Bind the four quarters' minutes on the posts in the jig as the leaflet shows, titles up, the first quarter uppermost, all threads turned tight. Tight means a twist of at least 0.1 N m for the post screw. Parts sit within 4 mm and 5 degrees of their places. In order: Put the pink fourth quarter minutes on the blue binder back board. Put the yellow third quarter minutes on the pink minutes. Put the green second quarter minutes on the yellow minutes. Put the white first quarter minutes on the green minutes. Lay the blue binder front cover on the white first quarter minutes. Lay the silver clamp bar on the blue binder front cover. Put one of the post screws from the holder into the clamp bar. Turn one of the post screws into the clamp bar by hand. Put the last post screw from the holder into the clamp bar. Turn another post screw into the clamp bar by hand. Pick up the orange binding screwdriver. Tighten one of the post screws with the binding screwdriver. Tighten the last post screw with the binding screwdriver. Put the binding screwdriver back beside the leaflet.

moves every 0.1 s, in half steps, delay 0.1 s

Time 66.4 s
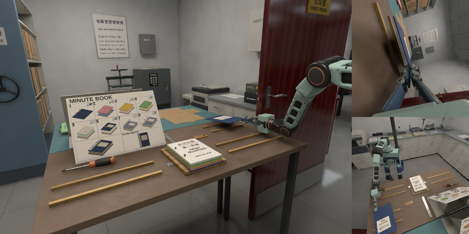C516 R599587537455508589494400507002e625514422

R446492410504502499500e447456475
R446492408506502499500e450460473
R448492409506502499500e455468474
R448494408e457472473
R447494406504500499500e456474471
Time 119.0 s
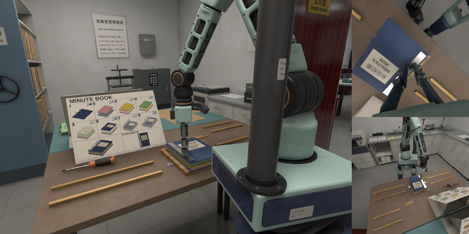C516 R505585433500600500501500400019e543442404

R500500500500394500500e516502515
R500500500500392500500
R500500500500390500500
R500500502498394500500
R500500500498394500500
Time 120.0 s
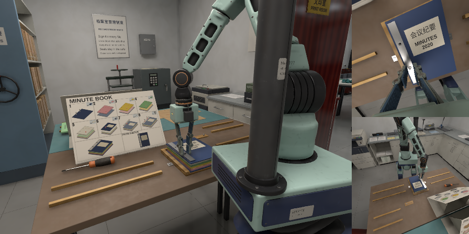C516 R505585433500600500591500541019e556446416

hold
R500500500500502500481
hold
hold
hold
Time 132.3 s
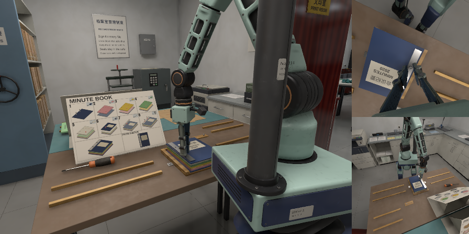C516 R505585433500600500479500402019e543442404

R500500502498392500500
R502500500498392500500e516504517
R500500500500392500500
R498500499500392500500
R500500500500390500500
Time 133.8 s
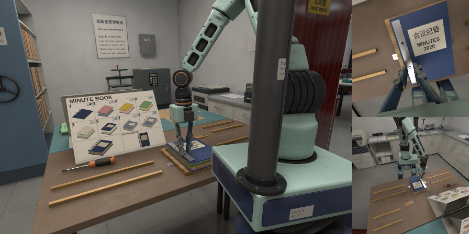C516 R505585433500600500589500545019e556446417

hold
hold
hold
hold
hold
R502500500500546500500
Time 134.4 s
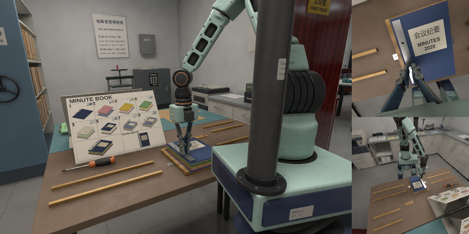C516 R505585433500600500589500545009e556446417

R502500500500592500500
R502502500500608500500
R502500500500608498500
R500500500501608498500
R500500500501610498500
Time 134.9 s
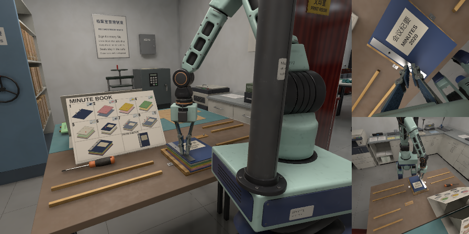C516 R505585433499600500596500472009e552444412

R500504500500610500500
R500502500500584500500
R500502500500540500500
hold
hold
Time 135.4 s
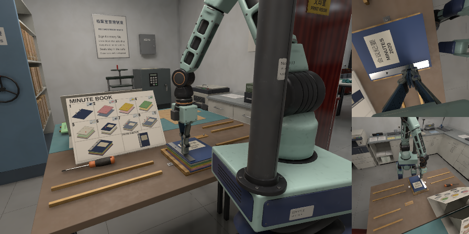C516 R505585433500600500547500412000e546442407

R500500500500500500500
hold
hold
hold
hold
R500500500500500500520
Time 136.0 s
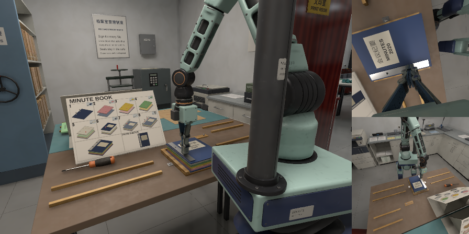C516 R505585433500600500546500411000e547442407

hold
hold
hold
hold
hold
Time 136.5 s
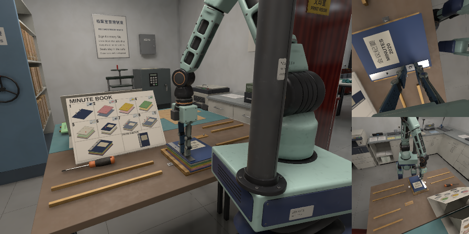C516 R505585433500600500546500411026e547442407

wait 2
R500494500
R500482500
R500478500
R500486500
hold
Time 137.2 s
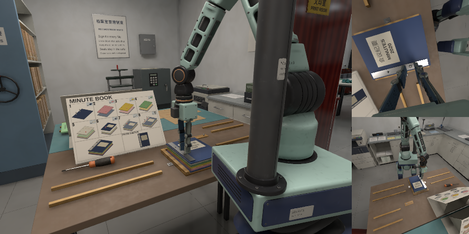C516 R505582433500600500546500411026e548441404

hold
R514500542500496500500
R530500583500492500500
R536502600500492500500
R535502597500492500500
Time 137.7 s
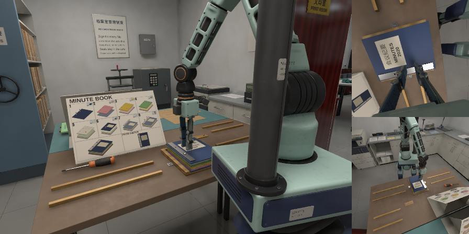C516 R508582442500600500549500413026e551442408

R535502597500492500500
R537506598500492500500
R535508597502492500500
R535508597502492500500
R535508597502492500500
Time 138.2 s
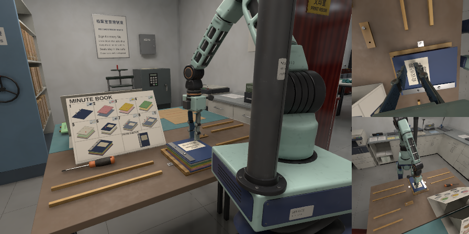C516 R518583468500600499555499417026e557449422

R535510599502492500500
R532510595502494500500
R532512595502494500500
R532514595502492500500
R534516595502492500500
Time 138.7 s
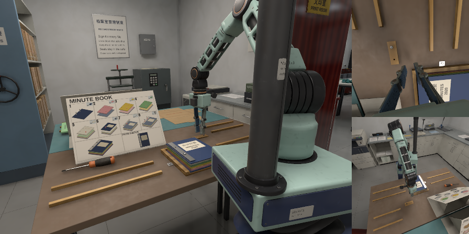C516 R528585495500600499561499421026e562461435

R529514581502494501500
R523510562502496501500
R513506536
R502502510502498500500
hold
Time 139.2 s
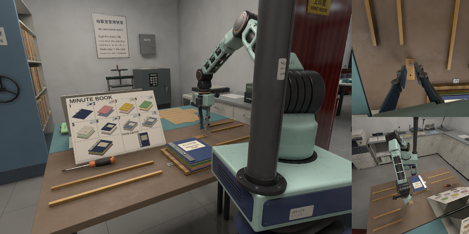C516 R535589514500600499565499424026e566474445

hold
R500514500
R500526500502502500500
R500530498
R500526498
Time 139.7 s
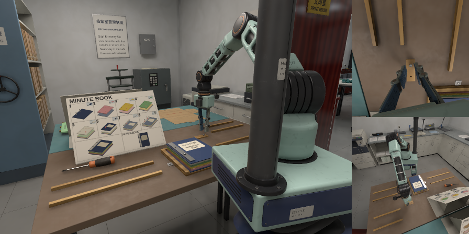C516 R535592513500600500565500424026e565475446

R500520500
R500516502
R500508502
R500502500
hold
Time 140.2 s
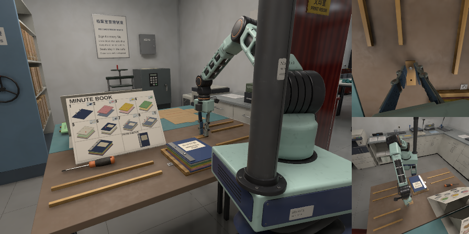C516 R535596513500600500565500424026e565477447

hold
hold
R500500500500500500474
hold
hold
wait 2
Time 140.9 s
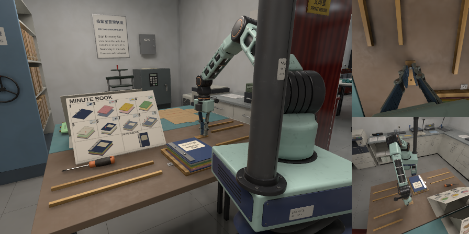C516 R535596513500600500565500424010e565477447

hold
hold
hold
R500498500
R500490500
R500482500
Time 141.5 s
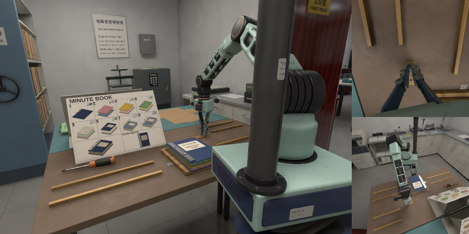C516 R535596513500600500565500424010e565477447

R502474500
R502470500
R500480500
hold
R498500500
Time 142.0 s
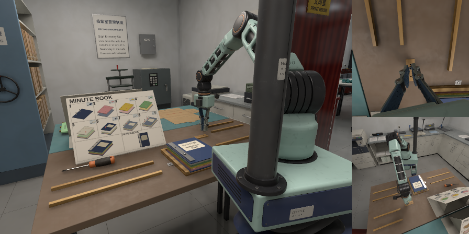C516 R535590513500600501565500424010e565474445

hold
hold
hold
R486486475502486501500
R472472449503472503500
R467464438503466503500
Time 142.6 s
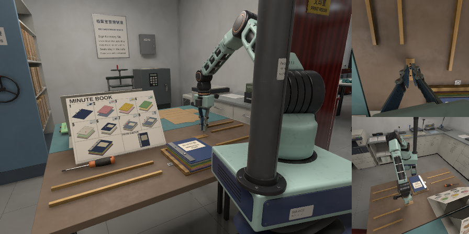C516 R534589512500600501568501427010e565472443

R467468440503464503500
R466470440501466504500
R465472438501466504500
R467476440501466504500
R467482440499466506500
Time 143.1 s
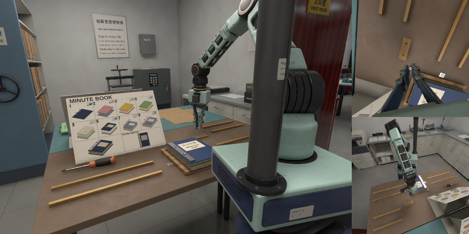C516 R524580495496600504588506452010e567459433

R468484442499466506500
R466486442499466504500
R466486442501466504500
R466488440499466506500
R468490442499466506500
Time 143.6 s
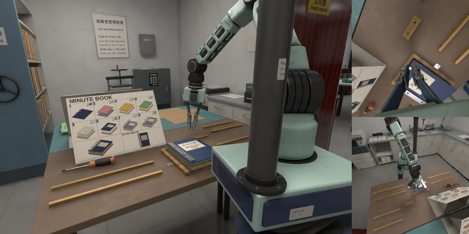C516 R514575477490599503598511486010e569451425

R467494440499466504500
R466498440499466504500
R466502440497466505500
R466506442497466507500
R468506444497468507500
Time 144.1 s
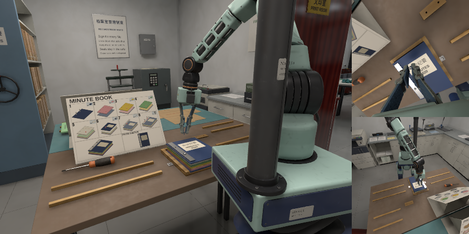C516 R506575462486599499598514515010e570450422

R471506447497470505500
R475506454499474504500
R485504473499484502500
hold
R500500500
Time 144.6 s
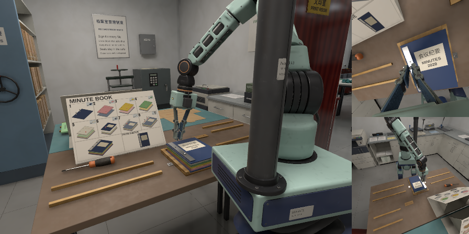C516 R499576450483598494590518538010e570450423

hold
R498502500
R495516505
R490532511
R490534509
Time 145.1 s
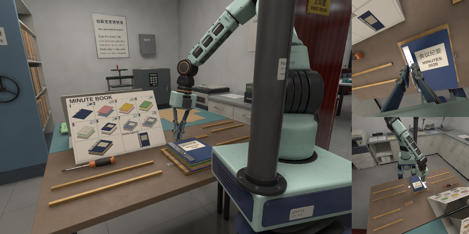C516 R498577450483598493590519539010e569451425

R492528502
R496514499
hold
hold
hold
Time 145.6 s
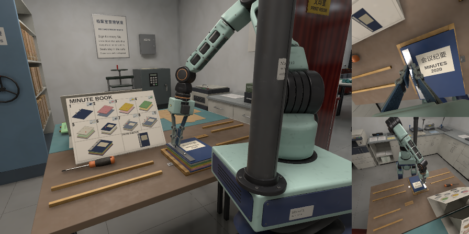C516 R497583451483598493590519539010e566455429

R502502500498500500500
R502504500
R500506500
R500508500
R500500500
hold
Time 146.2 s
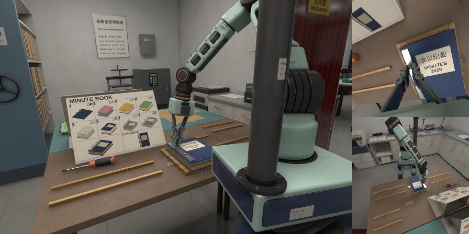C516 R497584451482598492590519538010e567455429

hold
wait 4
R502502500
R502502501
R502502501
R502502501
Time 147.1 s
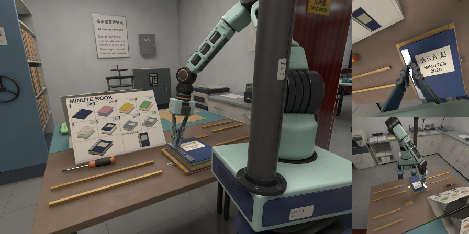C516 R497584451482598492590519538010e567455429

R502502501
R504502501
hold
R502504501503500493500
R500504500505500486500
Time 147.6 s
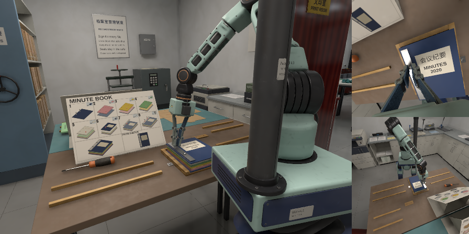C516 R497584451482598492590519538010e568455430

R500504500508502482500
R500502500508502482500
R500502500507500484500
R500502500505500486500
R500502500504500491500
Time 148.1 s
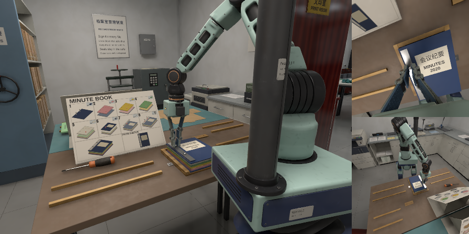C516 R496585451496600498592504539010e557454427

hold
hold
hold
R502502501
R502504501
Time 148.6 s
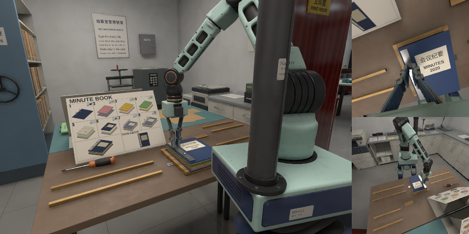C516 R496585451499600499592501539010e554454426

R502506501
R502500501
hold
hold
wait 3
R502500501500546498500
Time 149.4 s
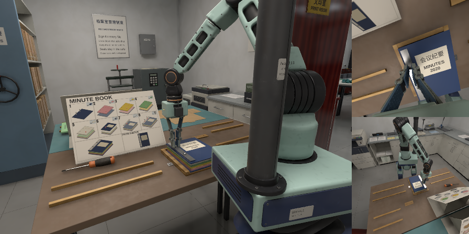C516 R496585451499600499592501539010e554454426

R502500501500592498500
R502500501500608498500
R502500501500608498500
R502500501499610496500
R502500501499610496500
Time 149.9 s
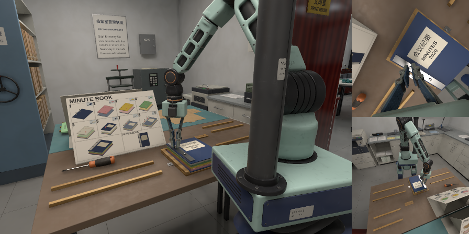C516 R496585451498600499594501466010e548451422

R502500501499610496500
R502500501501610498500
R502500501501610498500
R502500501500612498500
R502500501500610498500
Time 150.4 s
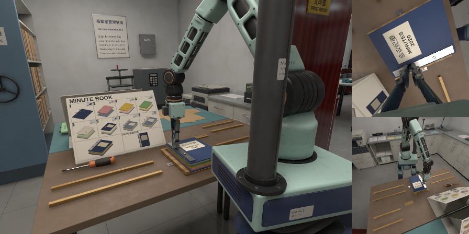C516 R496585451499600500520500402010e541449415

R502500501500610498500
R502500501500610498500
R502500501500610498500
R502500501500610498500
R502500501500612498500
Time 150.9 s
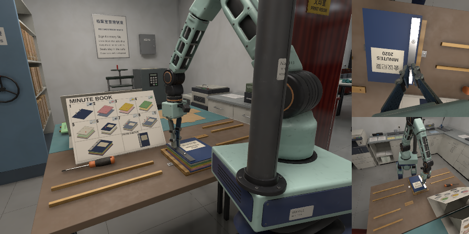C516 R496585451499600500427499432010e534448409

R502502501500610498500
R502502501500610498500
R502502501500610498500
R504502501500608498500
R504502501500610498500
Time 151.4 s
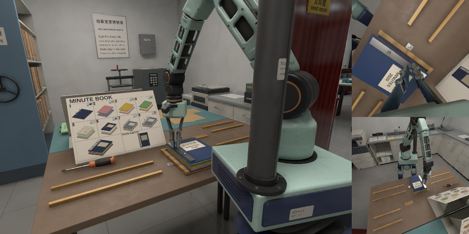C516 R496586451499600499404499528010e527448404

R504502501500610498500
R504502501499610496500
R504502501499612496500
R504502501499610496500
R504502501500602498510
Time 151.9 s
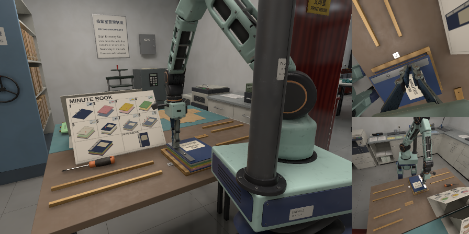C516 R496586451499600499484501599010e518450397

R504502501501564498500
hold
R500502500500504498500
R500502500500492498500
R500502500500454500500
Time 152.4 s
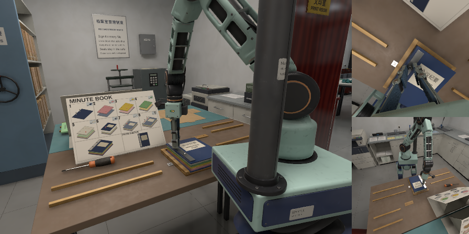C516 R496585451499600500523500597020e516451395

R500502498500414502500
R498502499500392500500
R498502500500390500500
R496502501498390500500
R500502498498392500500
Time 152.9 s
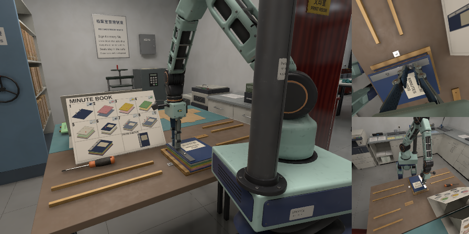C516 R497585451500600500442500581020e523449400

R500502498499390502500
R498502499499390502500
R498502500498390500500
R500502498500390500500e519500518
R500502498500392500500
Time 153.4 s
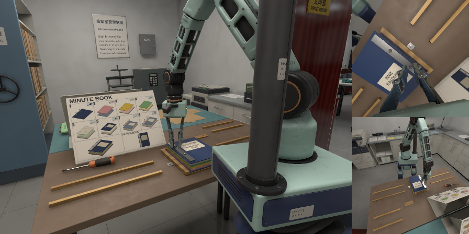C516 R496585451500600500400500502020e529448405

R500502498498392500500
R500502502498392500500
R502502500500392502500
R498502499500392502500
R498502500500392500500
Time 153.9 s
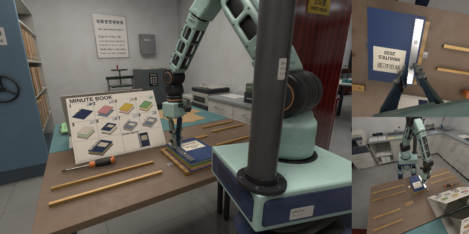C516 R497585451500600500447500415020e535448411

R498502500500392500500
R498502500499392502500
R498502500499390502500
R500502500500390500500
R500502500500394500500
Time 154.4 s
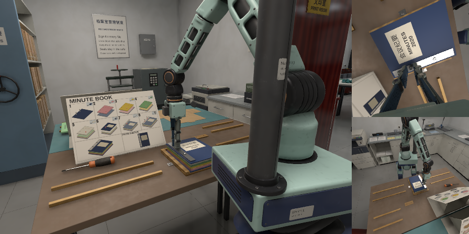C516 R496585451499600499545500411020e543449417

R498502500500394502500
R500502500500392502500
R501502498500390500500
R500502502500390500500
R500502502498400500500
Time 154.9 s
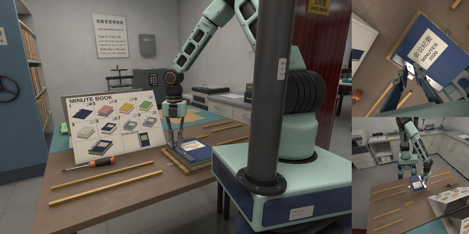C516 R496586451500600500600500493020e550452423

R500502500498438500500
R500502500500478500500
R500500498500496500500
R500500498500500500481
hold
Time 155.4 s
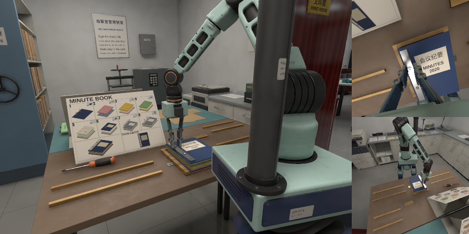C516 R496586451500600500591500540020e554454427

hold
R502500501
hold
hold
hold
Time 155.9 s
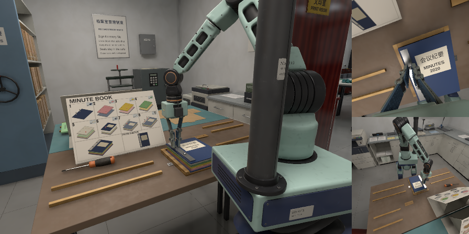C516 R496586451500600500592501540010e554454427

hold
R502500501500546500500
R502500501500592500500
R502500501500610498500
R502500501500608498500
R502500501500610498500
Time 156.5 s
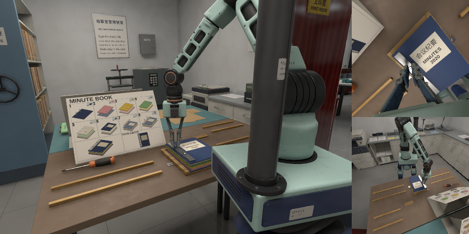C516 R496586451499600499599501488010e550452424

R502500501500610498500
R502500501500612498500
R502500501499612496500
R502500501500610498500
R502500501500610498500
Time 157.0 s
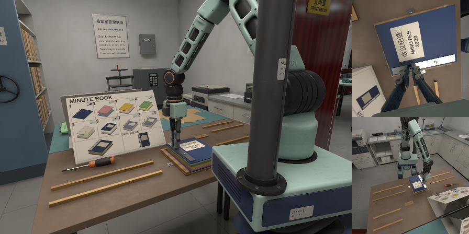C516 R496586451499600500541500409010e542449417

R502500501500612498500
R502500501500612498500
R502500501498608499500
R502500501498610499500e469498474
R502500501500612498500
